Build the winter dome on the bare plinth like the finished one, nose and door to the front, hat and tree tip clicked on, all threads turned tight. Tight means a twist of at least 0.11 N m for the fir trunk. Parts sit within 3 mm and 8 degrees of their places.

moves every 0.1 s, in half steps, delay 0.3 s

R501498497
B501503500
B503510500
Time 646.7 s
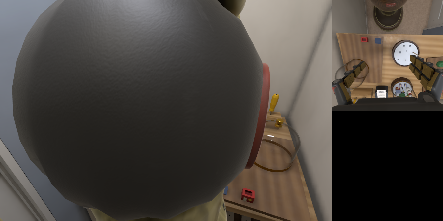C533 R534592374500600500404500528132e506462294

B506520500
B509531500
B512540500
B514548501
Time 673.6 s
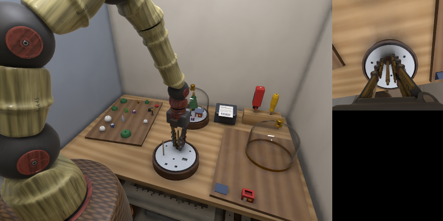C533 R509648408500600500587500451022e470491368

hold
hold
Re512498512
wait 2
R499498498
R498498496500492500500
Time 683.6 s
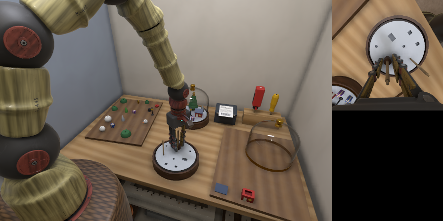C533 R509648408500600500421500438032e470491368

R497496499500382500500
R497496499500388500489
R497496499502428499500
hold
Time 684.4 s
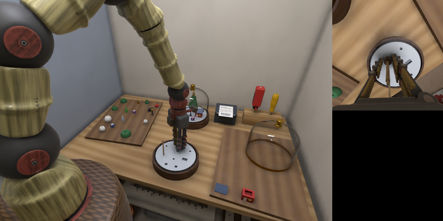C533 R509648408500600500549500413029e470491368

hold
R497498499500508500490
R497498499500550500490
R497498499500594500490
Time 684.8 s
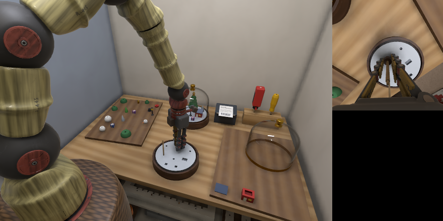C533 R509648408500600500549500413023e470491368

R497498499500616500500
R497498499500620500500
R497498499500620500500
R497498499500620500500
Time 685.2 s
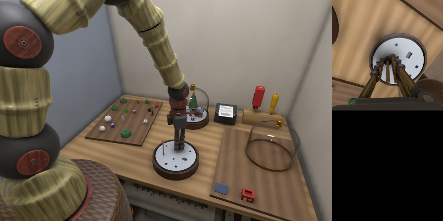C533 R509648408500600500505500400023e470491368

R497498499500620500500
R497498499502620499500
R497498497502620499500
R497498499500620500500
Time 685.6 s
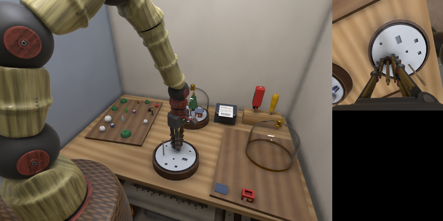C533 R509649408500600500426500433023e470492368

R497498499500620500500
R497498499500618500500
R497498499500618500500
R497498499500620500500
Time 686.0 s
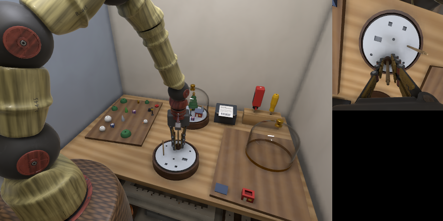C533 R509649408500600501403500526023e470491368

R497498499500620500500
R497498499500620500500
R497498499500620500500
R497498499500620500500
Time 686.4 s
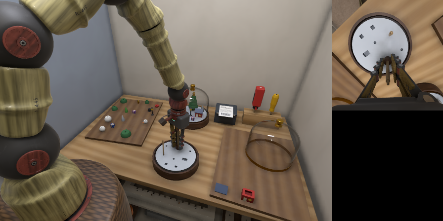C533 R509649408500600501449499586023e470491368

R497498499500620500500
R497498499500620500500
R497498499500620500500
R497498499500620500500
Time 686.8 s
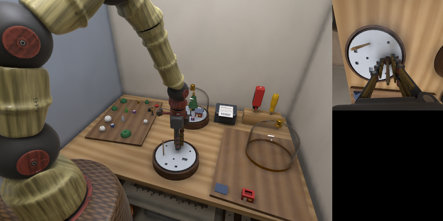C533 R509649408501600501544499590023e469491368

R497498499500620500500
R497498499500620500500
R497498499500620500500
R497498499500612500500
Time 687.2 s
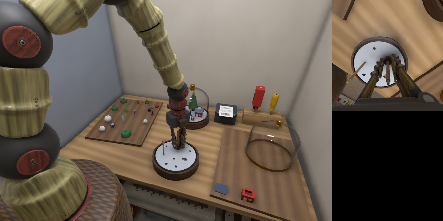C533 R509649408501600500597499523023e469491368

R497498499500572500500
hold
R497498499500504500500
hold
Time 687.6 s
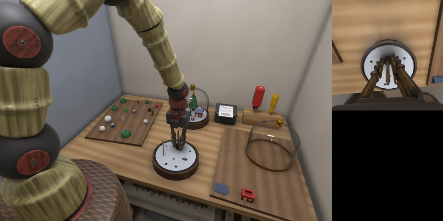C533 R509649408501600500587499451023e469492368

hold
R497498499500500500510
R497498499500500500509
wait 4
R499496498500492500500
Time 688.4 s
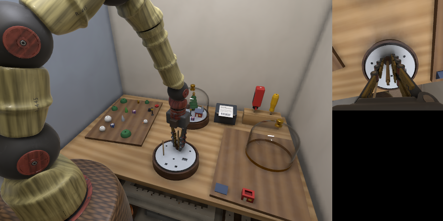C533 R509649408501600500586499449023e469492368

R499496498500452500500
R497496499500408500500
R497496499500384500500
R497496499500380500500
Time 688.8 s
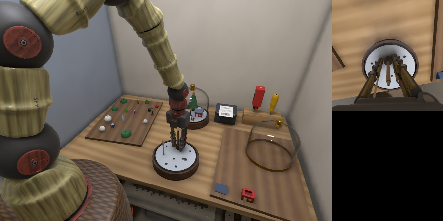C533 R509649408500600500589499455032e470492368

R497496499500380500500
R497496497500382500500
R498496496500382500500
R499498498500380500500
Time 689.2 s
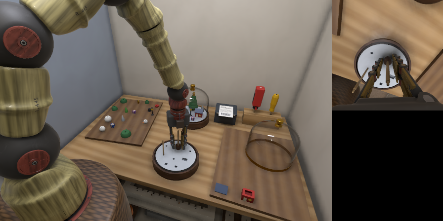C533 R509649408501600500593499536032e469492368

R497498499500380500500
R497496499500382500500
R497496497500382500500
R498496496500380500500
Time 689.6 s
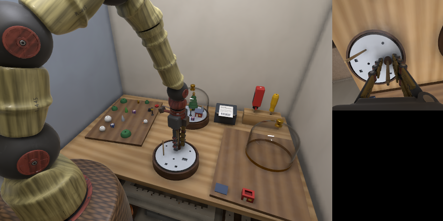C533 R509649408501600500542499591032e469492368

R499496498500380500500
R499496498500390500489
R497498499500430500500
R497498499500474500500
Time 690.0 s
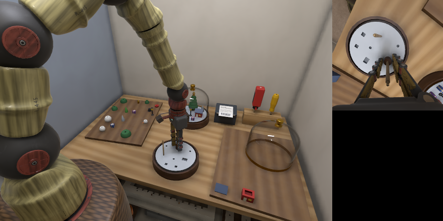C533 R509649408501600501457500590032e469491368

hold
hold
hold
hold
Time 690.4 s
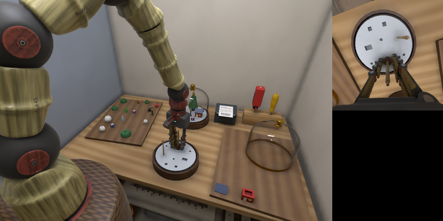C533 R509649408500600501417500556032e470492368

hold
R497496499500508500490
R497496499500548500490
R497496499500592500490
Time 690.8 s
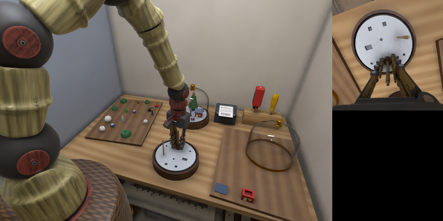C533 R509649408500600501417500556023e470492368

R497496499500614500500
R497496499500618500500
R497496499500618500500
R497496499500618500500
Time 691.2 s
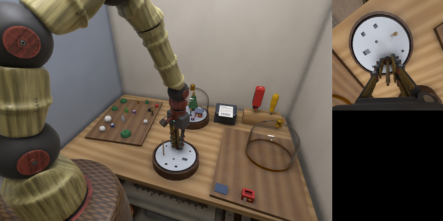C533 R509649408500600501441500581023e470492368

R497496499500618500500
R497496499500618500500
R497496499500618500500
R497496499500620500500
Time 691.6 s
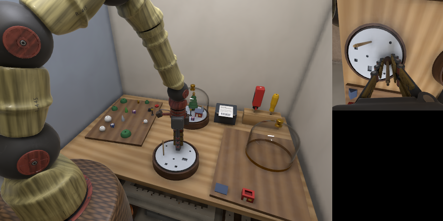C533 R509649408501600500524499597023e470492368

R497496499500620500500
R497496499500620500500
R499496498501620497500
R499496498500612496500
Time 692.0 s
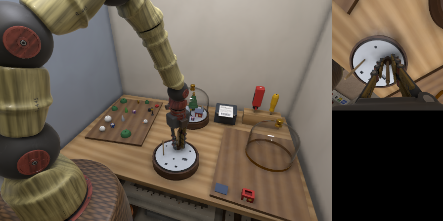C533 R509649408500600500594500534023e470492368

R497496497499572498500
hold
R499496498
hold
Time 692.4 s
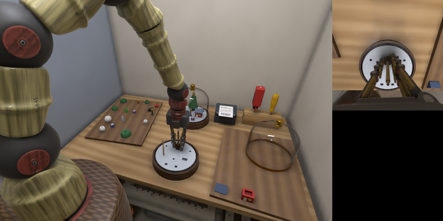C533 R509649408501600500593499462023e469492368

hold
hold
hold
hold
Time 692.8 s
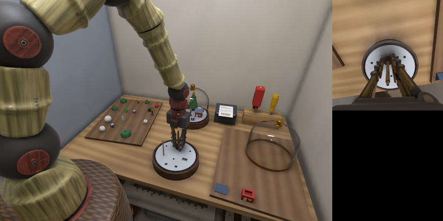C533 R509649408500600500587500452023e470492368

hold
R499496498499502498510
R499496498499502498509
hold
R499496498501500497500
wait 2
R497496499500496500500
R496496500500456500500
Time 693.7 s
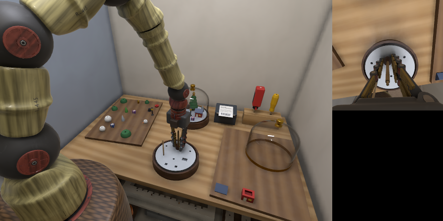C533 R509649408500600500587500451032e470492368

R497496499500412500500
R497498497500388500500
R497496499500384500500
R497496499500384500500
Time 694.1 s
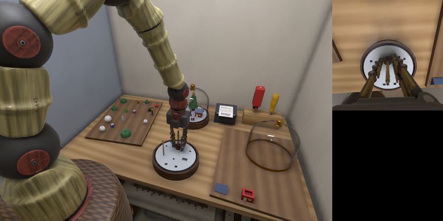C533 R509649408500600500596500471032e469492368

R497496499500384500500
R497498497500382500500
R498496496500382500500
R499496498500384500500
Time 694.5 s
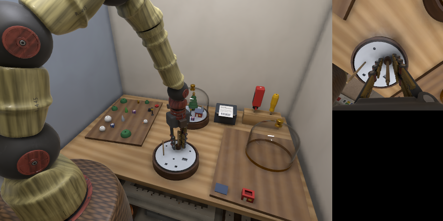C533 R509649408501600500578500562032e469492368

R499496498500384500500
R497498499500382500500
R497496499500388500489
R497496499500426500500
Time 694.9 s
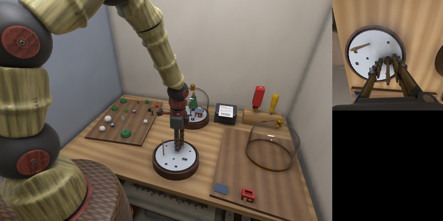C533 R509649408501600500504500600032e469492368

hold
hold
hold
hold
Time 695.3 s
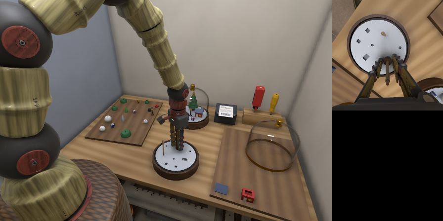C533 R509649408500600500451500587031e469492368

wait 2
R497496499502504499490
R497496499502544499490
R497496499500590500490
R497498499500612500500
